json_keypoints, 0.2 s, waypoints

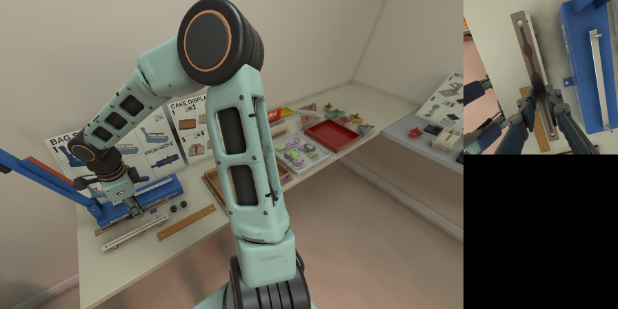R 428 171 132, 1 -1 -100, 100 0 1, 19. Base. Camera -10 90 673, 62 -39 -68, -54 -84 0
{"arm": {"points": [426.0, 171.8, 251.8, 408.3, 170.9, 131.6, 447.2, 171.0, 132.1]}, "base": [0.0, 0.0, 0.000]}

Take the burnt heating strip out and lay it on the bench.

{"arm": {"points": [375.0, 192.5, 240.9, 366.0, 192.0, 120.8, 386.0, 192.1, 120.9]}, "base": [-0.1, -0.2, 0.000]}
